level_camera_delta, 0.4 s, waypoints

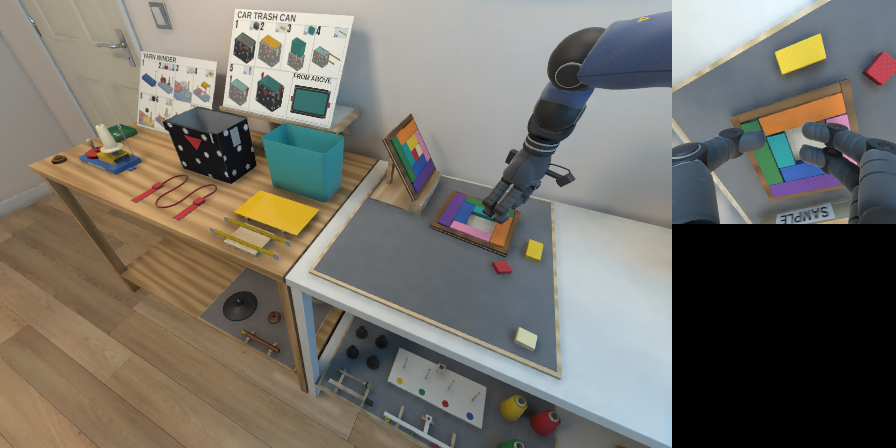R 425 467 575, 3 100 7, -83 6 -55, 40, tips 0 -33 159, 15 30 161, -15 30 161. Base. Camera 529, 0 66 75, 100 0 0

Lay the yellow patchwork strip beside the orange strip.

R534502436496584507501t500500500i500500500m500500500 B500500500
